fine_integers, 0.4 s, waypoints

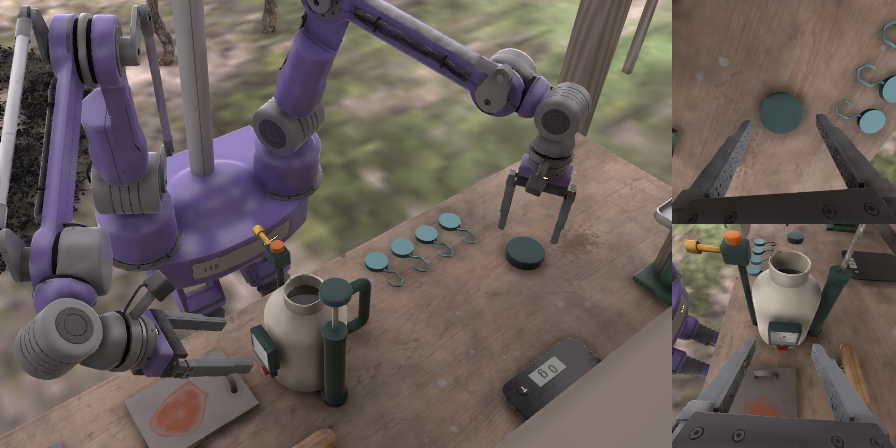R 397 -217 134, 4 77 -63, 100 -5 0, 70. L 446 345 71, 2 -3 -100, -86 -51 -1, 80. Camera 890 -405 845, -58 43 -69, 59 81 1
39736,-21729,13383,-17458,-16528,-8211,7000,44642,34540,7060,27156,-15547,541,8000

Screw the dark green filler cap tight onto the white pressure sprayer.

39706,-21763,13454,-17461,-16524,-8234,7000,44721,34686,6489,27238,-15698,43,8000
